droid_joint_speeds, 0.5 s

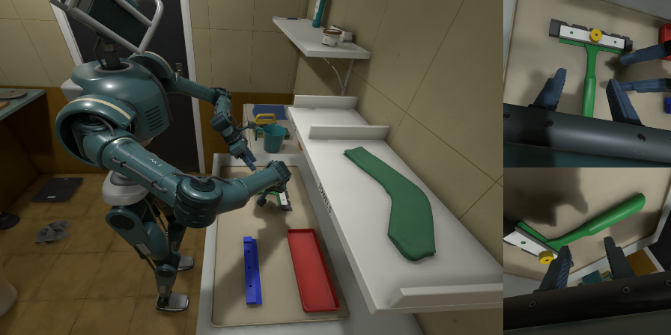R joints 83 39 -104 85 -61 54 135, 488 -97 86, -10 55 -83, -96 16 22, 46. L joints 64 21 -82 116 31 -89 85, 453 -10 136, 59 -15 -80, -9 -99 12, 56. Torso joints 503. Base. Camera 368 -728 704, 9 77 -63, 100 -7 5

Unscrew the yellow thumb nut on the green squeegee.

[0.22, -0.18, -0.30, 0.08, -0.68, -0.19, 0.38, 0.59, -0.10, -0.29, -0.05, -0.47, 0.18, -0.16, -0.02, 0.50, 0.000, 0.000, 0.000, 0.000]
